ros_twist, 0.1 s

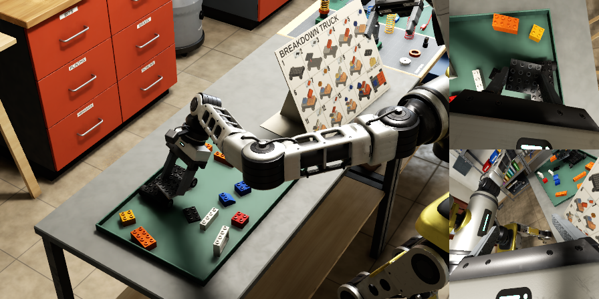R 325 -66 1171, -39 79 -48, 90 20 -40, 110. L 431 544 917, 2 49 -87, 100 -5 -1, 63. Base. Camera -611 1185 1989, 62 -48 -62, -62 -79 -1

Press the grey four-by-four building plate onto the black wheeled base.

right_twist: {linear: {x: 0.000, y: 0.000, z: 0.000}, angular: {x: 0.00, y: 0.00, z: 0.00}}
right_gripper: {position: 0.110}
left_twist: {linear: {x: 0.153, y: -0.082, z: -0.020}, angular: {x: 0.03, y: -0.01, z: 0.86}}
left_gripper: {position: 0.050}
cmd_vel: {linear: {x: 0.000, y: 0.000}, angular: {z: 0.00}}
